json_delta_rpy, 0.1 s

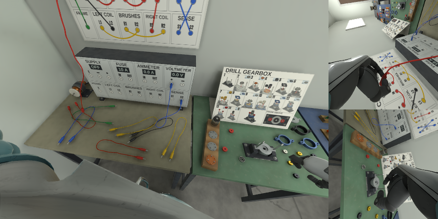R 376 -371 163, 30 -26 -92, 66 75 0, 11, tips 18 28 106, 17 66 108, 6 43 74. L 427 442 570, 80 34 -49, -39 92 0, 2, tips 18 -34 106, 18 -57 108, 7 -45 62. Base. Head 21 51. Camera 110 28 617, 59 23 -77, 36 -93 0

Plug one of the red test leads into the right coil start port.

{"left": {"grip": 0.01}}
